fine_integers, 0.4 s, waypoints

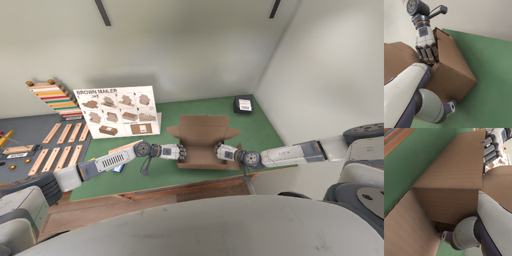R 422 -227 19, 67 -12 -74, 18 98 1, 1, tips 12 33 125, 21 47 125, 4 51 125, -12 53 121, -26 49 109. L 418 19 23, 24 -34 -91, 26 93 -28, 9, tips 15 -38 123, 20 -62 123, 4 -62 124, -12 -63 120, -27 -66 109. Base. Head -9 54. Camera 119 -10 705, 58 -9 -81, -15 -99 0
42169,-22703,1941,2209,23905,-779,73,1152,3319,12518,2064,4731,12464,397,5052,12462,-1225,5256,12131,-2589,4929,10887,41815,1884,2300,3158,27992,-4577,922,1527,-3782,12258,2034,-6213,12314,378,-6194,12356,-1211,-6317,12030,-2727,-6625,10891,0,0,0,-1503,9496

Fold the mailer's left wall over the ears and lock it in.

41984,-22732,1037,2142,24094,-773,0,1560,4461,12194,2034,4248,12302,400,4977,12403,-1225,5247,12138,-2691,4944,10898,41673,1704,254,3136,27985,-4495,0,1627,-5129,11810,2037,-6007,12295,430,-6138,12337,-1211,-6317,12130,-2739,-6641,10891,-4,8,0,-1490,9484
